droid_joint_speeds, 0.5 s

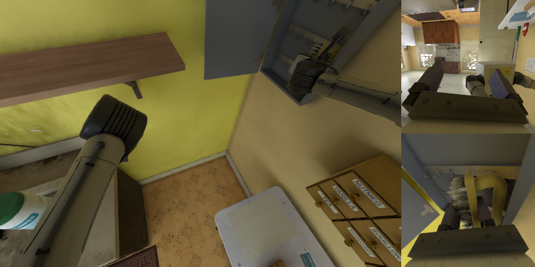R joints 112 41 -117 84 24 -68 -80, 745 -372 1465, 84 -51 -16, -53 -85 -5, 36. L joints 101 -10 135 77 26 106 137, 433 357 1226, -89 -20 -41, 15 -98 16, 94. Torso joints 742. Base. Head 2 55. Camera 232 3 1720, 57 2 -82, 4 -100 0

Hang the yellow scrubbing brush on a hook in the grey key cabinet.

[0.03, 0.03, 0.01, 0.14, -0.01, -0.10, 0.02, 0.47, 0.00, 0.00, 0.00, 0.00, 0.00, 0.00, 0.00, 0.00, 0.000, 0.000, 0.000, 0.000, 0.00, 0.00]
